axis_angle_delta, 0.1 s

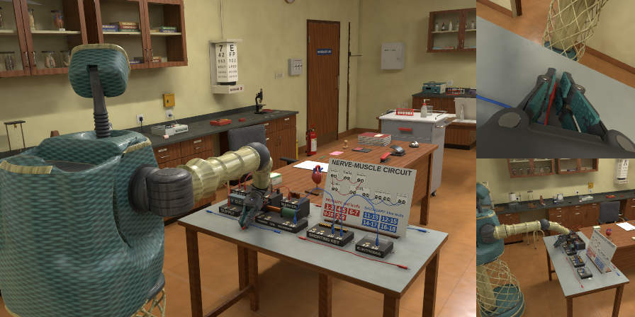R 785 -112 31, -81 5 -58, 6 100 0, 12. Base. Camera -907 -936 817, 87 43 -24, 44 -90 -4

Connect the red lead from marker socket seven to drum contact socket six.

position: -0.1 0.0 -0.4; rotation: 0.71 -0.70 0.05 0.5; gripper: 0.6
base: 0.0 0.0 0.0
